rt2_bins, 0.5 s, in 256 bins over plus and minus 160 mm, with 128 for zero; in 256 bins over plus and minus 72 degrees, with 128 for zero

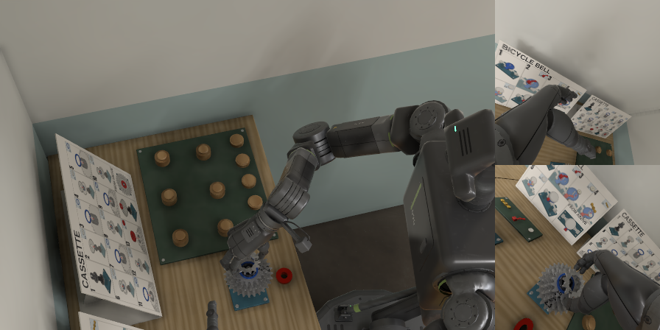R 436 -25 152, 1 0 -100, 89 46 1, 58, tips 15 9 125, 24 82 126, 6 83 126, -10 41 62, -21 40 57. L 554 218 415, 34 -88 -34, -80 -46 39, 96, tips 15 12 123, 21 -106 124, 4 -106 125, -13 -107 122, -28 -104 102. Base. Camera 468 662 1703, -2 -52 -85, -100 2 1

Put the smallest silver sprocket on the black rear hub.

0 126 131 119 128 128 128 109 128 128 128 128 128 128 128 128 128 128 128 128 128 128 128 128 128 128 128 128 128 0 128 128 128 128 128 128 128 128 128 128 128 128 128 128 128 128 128 128
